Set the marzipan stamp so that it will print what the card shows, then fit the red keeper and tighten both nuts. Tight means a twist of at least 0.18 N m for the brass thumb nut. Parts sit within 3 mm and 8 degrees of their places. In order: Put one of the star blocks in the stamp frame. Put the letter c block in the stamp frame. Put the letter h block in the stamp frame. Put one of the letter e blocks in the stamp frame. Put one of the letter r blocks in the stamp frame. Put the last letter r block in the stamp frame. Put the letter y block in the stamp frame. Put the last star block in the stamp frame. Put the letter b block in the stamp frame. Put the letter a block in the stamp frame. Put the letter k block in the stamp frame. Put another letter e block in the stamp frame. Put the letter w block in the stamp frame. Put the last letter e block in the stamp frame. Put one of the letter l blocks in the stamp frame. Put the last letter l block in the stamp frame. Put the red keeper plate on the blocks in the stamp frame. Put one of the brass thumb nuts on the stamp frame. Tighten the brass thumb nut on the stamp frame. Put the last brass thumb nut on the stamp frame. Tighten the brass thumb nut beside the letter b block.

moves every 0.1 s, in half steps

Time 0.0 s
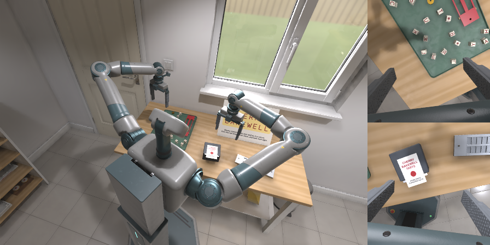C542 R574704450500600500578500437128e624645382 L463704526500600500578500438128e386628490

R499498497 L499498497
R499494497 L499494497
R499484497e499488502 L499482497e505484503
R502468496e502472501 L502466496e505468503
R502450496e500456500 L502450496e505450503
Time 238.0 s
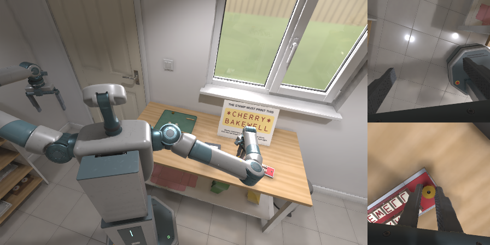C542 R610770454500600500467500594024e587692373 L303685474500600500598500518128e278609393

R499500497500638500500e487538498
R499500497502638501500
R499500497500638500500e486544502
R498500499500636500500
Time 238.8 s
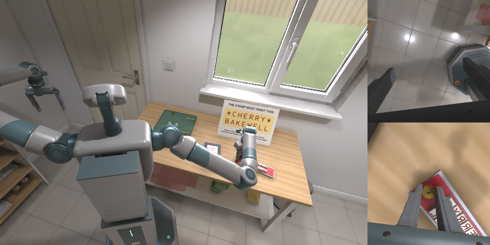C542 R610770453500600500597500524024e583705373 L303685474500600500598500517128e278609393

R501498498
R501498498500504500510
hold
hold
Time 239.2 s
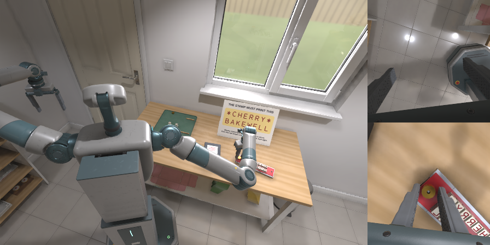C542 R610770453500600500599500517034e582706374 L303685474500600500598500518128e278609393

hold
R498496499501492498500
R498498499501454498500
R498498499500410500500e510470494
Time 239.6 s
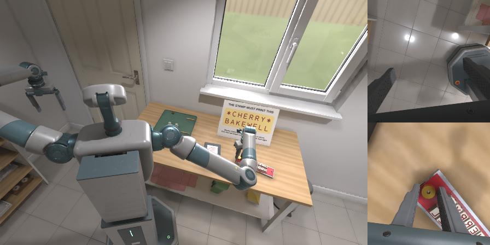C542 R610770454501600500595499530034e582705373 L303685474500600500598500518128e278609393

R499498497500376500500e513462496
R498498499500364500500e513462496
R500498500500362500500e513464497
R498498499500362500500
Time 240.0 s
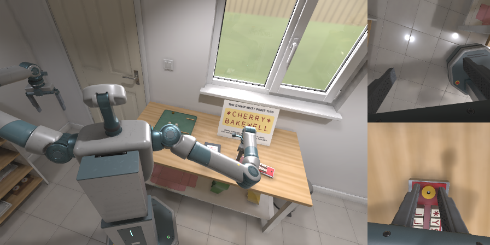C542 R610770454500600500545500589034e585699373 L303685474500600500598500518128e278609393

R499498497500362500500e512464499
R499498497500362500500
R499498497502362501500e509470500
R499496497502362501500e508472502
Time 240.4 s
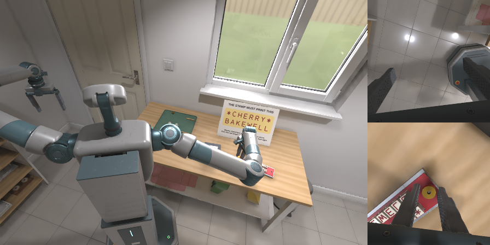C542 R610770453500600500466500594034e587692373 L303685474500600500598500518128e278609393

R500496500502362501500
R500498500500362500500e509470505
R500498500500362500500e507476504
R499498497500362500500
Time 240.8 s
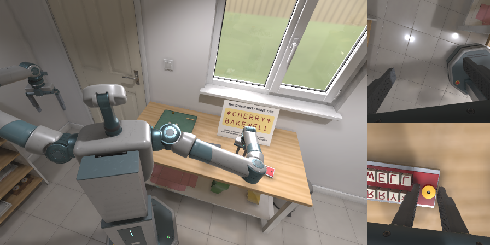C542 R610770454500600500408500539034e588687373 L303685474500600500598500518128e278609393

R499498497500362500500e505478503
R499498497500362500500
R499498497500362500500e504484502
R499498497500362500500
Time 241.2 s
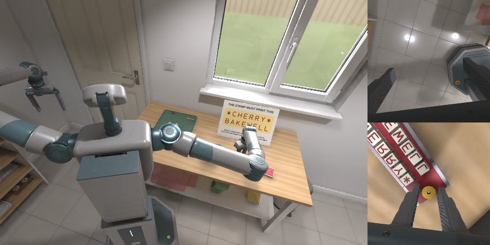C542 R610770453500600499409500459034e589683374 L303685474500600500598500518128e278609393

R498498499502362501500e504484502
R498498499500362500500e504480505
R498498499500362500500
R500498500500362500500e504480505
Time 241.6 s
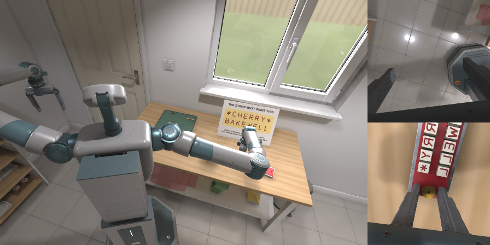C542 R610770453500600500468500405034e590680375 L303685474500600500598500518128e278609393

R501498498500362500500e503486504
R501498498500362500500
R499498497500362500500e503486504
R499498497500368500500
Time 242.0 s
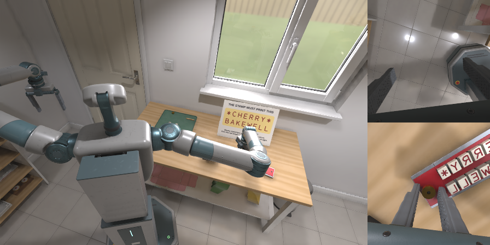C542 R610770453500600500547500412034e591676375 L303685474500600500598500518128e278609393

R499498497500406500500
hold
hold
hold
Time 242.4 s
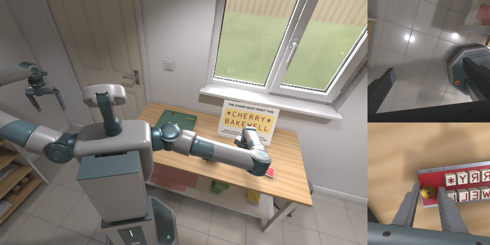C542 R610770453500600500572500430034e591675376 L303685474500600500598500518128e278609393

hold
R498496499500506500466e498510499
R498496499500512500500e498510499
hold
R498498499502514501500
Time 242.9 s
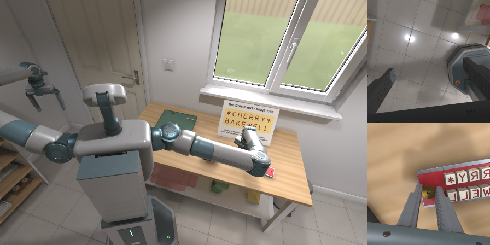C542 R610770453500600500569500427025e591676375 L303685474500600500598500517128e278608393

R498498499502548501500
R498498499500590500500e499506497
R498498499500622500500e497516496
R498498499500632500500
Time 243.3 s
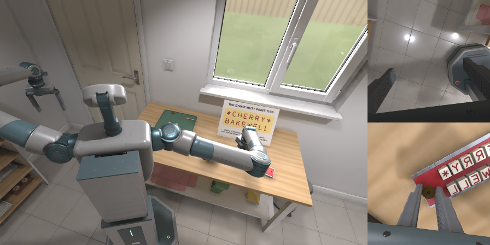C542 R610770453500600500533500406025e591677375 L303685474500600500598500518128e278609393

R498498499500636500500e496520498
R498498499500636500500
R498498499500638500500e496520495
R498498499500636500500
